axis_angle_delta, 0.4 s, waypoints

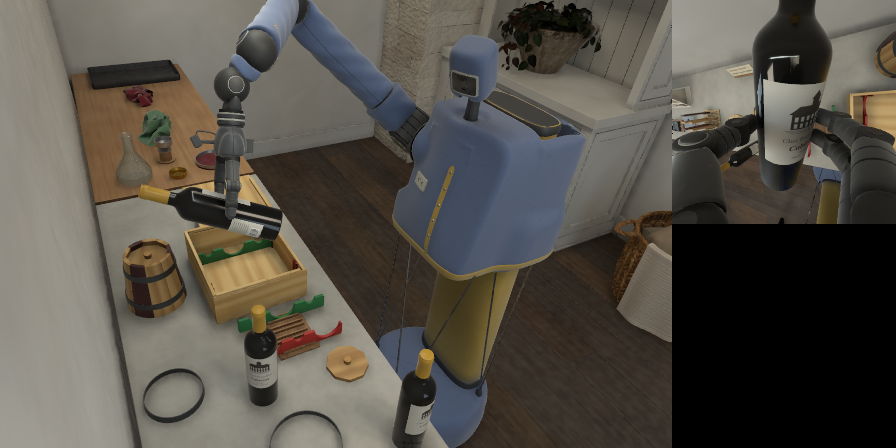R 800 77 475, 22 39 -89, -12 -90 -42, 68, tips 0 -44 176, 15 46 178, -15 45 178. Base. Camera 1026 991 1101, -39 -71 -59, -89 45 5

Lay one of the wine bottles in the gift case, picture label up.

position: -5.0 -7.6 0.0; rotation: -0.29 0.69 -0.67 25.1; gripper: 5.3; thumb: 0.0 3.2 -0.9; index: 0.0 -3.0 -0.7; middle: 0.0 -2.7 -0.6
base: 0.0 0.0 0.0
